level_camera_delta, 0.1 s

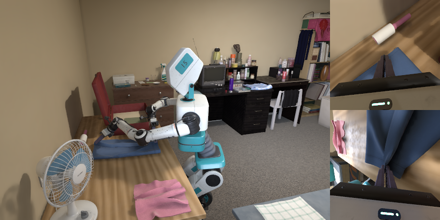R -89 753 1404, 15 79 -60, -19 61 77, 5. L -536 752 1414, -72 68 14, 29 12 95, 4. Base. Camera 783, -1 34 94, 100 2 0

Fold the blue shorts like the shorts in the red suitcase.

R500499500500500500540 L499501500500500500540
